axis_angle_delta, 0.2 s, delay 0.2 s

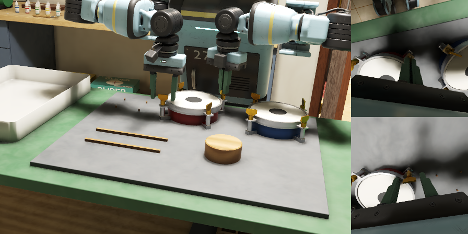R 454 -109 86, 0 -1 -100, 6 -100 1, 47. L 335 49 89, 0 1 -100, 41 91 0, 3. Base. Camera 1582 205 489, -90 -22 -37, -25 97 5

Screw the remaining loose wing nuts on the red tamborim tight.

right position: 0.0 0.0 0.1; rotation: 0.00 0.01 1.00 54.4; gripper: 3.1
left position: 0.0 0.0 -0.1; rotation: 0.00 0.01 -1.00 54.2; gripper: 0.0
base: 0.0 0.0 0.0
